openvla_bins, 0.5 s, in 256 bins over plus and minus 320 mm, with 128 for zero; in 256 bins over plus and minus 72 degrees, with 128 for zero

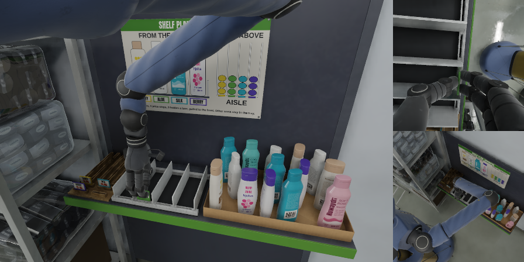R -183 201 809, 1 91 41, -24 40 -88, 0, tips 0 -10 176, 15 10 177, -15 10 177. Base. Camera 605, -2 -89 -45

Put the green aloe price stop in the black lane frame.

128 134 131 128 128 128 0 128 128 128 128 128 128 128 128 128 128 128 128
